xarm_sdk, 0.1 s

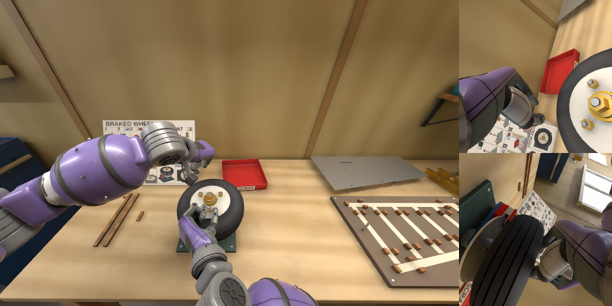R 425 60 987, 93 -27 -24, 28 96 0, 9, tips 15 29 125, 15 64 125, 6 44 74, -10 41 66. L 555 95 1028, 33 23 -92, -75 65 -11, 9, tips 15 -30 125, 15 -64 125, 6 -44 74, -10 -40 66. Base. Head 0 34. Camera 165 0 1357, 83 0 -56, 0 -100 0
right.set_servo_cartesian([424.8, 59.9, 986.9, 179.3, 76.0, 162.9])
right.set_gripper_position(83)
right.move_thumb(14.8, 29.3, 124.5)
right.move_index(15.4, 63.7, 125.5)
right.move_middle(5.9, 43.5, 74.2)
right.move_ring(-10.0, 40.6, 65.6)
left.set_servo_cartesian([555.4, 94.6, 1028.5, -173.4, 22.5, -128.1])
left.set_gripper_position(81)
left.move_thumb(14.8, -29.8, 124.5)
left.move_index(15.1, -63.9, 125.1)
left.move_middle(6.1, -43.9, 74.4)
left.move_ring(-9.9, -40.0, 66.0)
base.move(0.0, 0.0, 0.0)
head.move(0.1, 34.4)

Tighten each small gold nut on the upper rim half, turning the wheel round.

right.set_servo_cartesian([424.2, 58.5, 987.9, 179.3, 76.0, 168.8])
right.set_gripper_position(82)
right.move_thumb(14.8, 29.7, 124.4)
right.move_index(15.3, 63.5, 125.5)
right.move_middle(5.7, 43.6, 74.4)
right.move_ring(-10.0, 40.6, 65.7)
left.set_servo_cartesian([555.6, 94.7, 1028.8, -173.4, 22.5, -128.1])
left.set_gripper_position(79)
left.move_thumb(14.3, -29.1, 124.4)
left.move_index(14.7, -64.3, 125.0)
left.move_middle(5.8, -44.0, 74.0)
left.move_ring(-9.9, -40.0, 66.1)
base.move(0.2, 0.1, 0.0)
